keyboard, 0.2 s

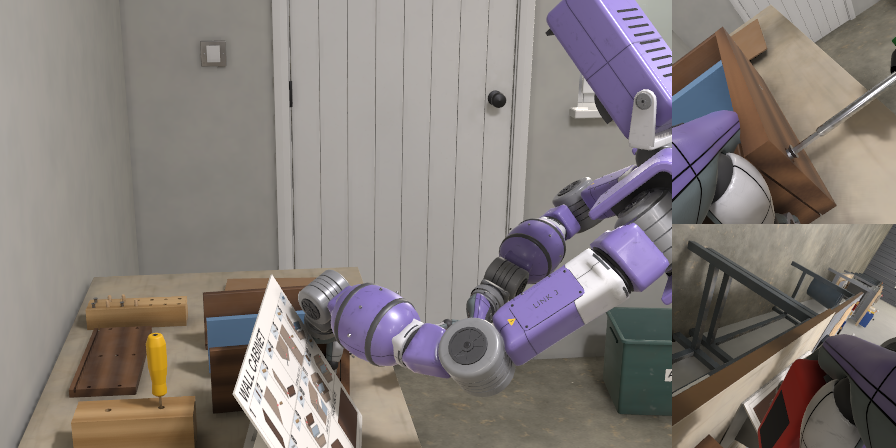R 166 711 1535, -96 22 -19, 25 28 -93, 33, tips -2 21 121, 24 65 124, 6 74 126, -14 68 122. L -15 756 1498, 4 100 -6, 16 -6 -99, 11, tips 11 -29 123, 21 -55 124, 4 -55 125, -12 -55 122. Base. Camera 791, 0 29 96, 100 1 0

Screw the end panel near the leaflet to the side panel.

R> a1 k2 x15 L> x11
